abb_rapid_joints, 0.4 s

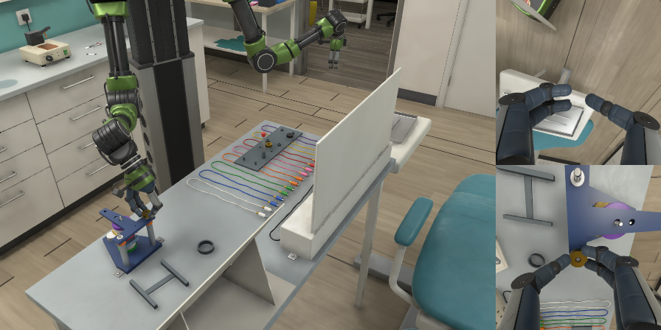R joints 23 15 92 29 -81 133, 577 -378 137, -2 0 -100, -90 -44 1, 16, tips 0 -19 143, 12 13 144, -12 15 145. L joints 74 13 102 -30 -89 -134, 163 709 181, 0 0 -100, -60 80 0, 17, tips 0 18 130, 12 -17 131, -12 -16 130. Torso joints 756. Base. Camera 1532 -634 909, -71 44 -55, 55 84 -3
T_ROB_R: MoveAbsJ [23.4,15.2,92.1,29.4,-80.8,132.6], vmax, fine, tool0;
T_ROB_R: g_MoveTo 16.1;
T_ROB_R: Set_thumb [0.0,-19.1,142.9];
T_ROB_R: Set_index [11.5,12.9,144.5];
T_ROB_R: Set_middle [-11.5,15.2,145.3];
T_ROB_L: MoveAbsJ [74.3,13.3,102.2,-30.3,-88.8,-134.2], vmax, fine, tool0;
T_ROB_L: g_MoveTo 17.2;
T_ROB_L: Set_thumb [0.0,17.8,129.7];
T_ROB_L: Set_index [11.5,-17.1,131.3];
T_ROB_L: Set_middle [-11.5,-15.9,130.2];
Set_torso [756.3];
Set_base [0.0,0.0,0.0];

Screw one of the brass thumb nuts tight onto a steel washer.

T_ROB_R: MoveAbsJ [19.5,11.9,96.7,10.2,-70.2,164.7], vmax, fine, tool0;
T_ROB_R: g_MoveTo 10.1;
T_ROB_R: Set_thumb [0.0,-20.2,142.9];
T_ROB_R: Set_index [11.5,14.0,144.5];
T_ROB_R: Set_middle [-11.5,16.3,145.3];
T_ROB_L: g_MoveTo 17.1;
T_ROB_L: Set_thumb [0.0,17.3,129.7];
T_ROB_L: Set_index [11.5,-17.6,131.2];
T_ROB_L: Set_middle [-11.5,-16.0,130.2];
Set_base [0.1,0.0,0.0];
